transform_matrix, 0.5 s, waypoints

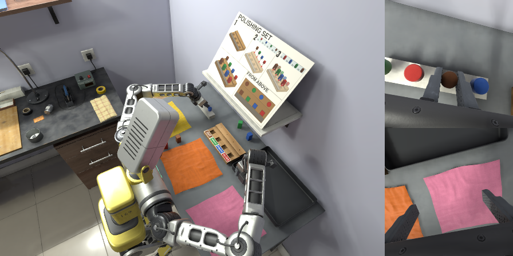R 408 -225 968, 0 0 -100, 0 -100 0, 110. L 574 369 833, 57 0 -82, 1 -100 1, 24. Base. Camera 11 -500 1881, 30 55 -78, 88 -48 -1
right matrix: 1.000 -0.001 0.001 0.408 -0.001 -1.000 0.001 -0.225 0.001 -0.001 -1.000 0.968; gripper: 0.110
left matrix: 0.819 0.005 0.574 0.574 0.008 -1.000 -0.002 0.369 0.574 0.006 -0.819 0.833; gripper: 0.024
base: 0.000 0.000 0.000

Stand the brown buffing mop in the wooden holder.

left matrix: 0.819 0.006 0.574 0.574 0.009 -1.000 -0.003 0.369 0.574 0.007 -0.819 0.857; gripper: 0.021
